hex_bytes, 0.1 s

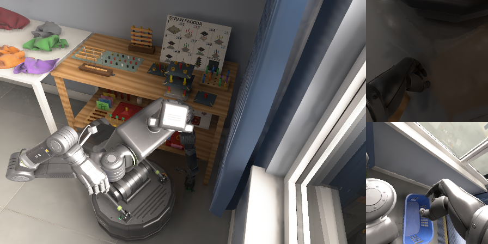R -230 858 518, 0 100 0, 84 0 -55, 23, tips 15 20 125, 15 73 125, 7 44 74, -10 40 66, -22 39 59. L 172 1716 1135, 8 72 69, 17 -69 70, 0, tips 9 -40 124, 18 -62 107, 6 -43 74, -13 -92 121, -37 -119 90. Base. Camera 1757, 6 70 71, 100 -8 0

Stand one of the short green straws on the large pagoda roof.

800800800800800800C1B8008008008008008008008008008008008008008008008337D87DC8318BC773FFF80080080080080080080080080080480D801800800800800800800
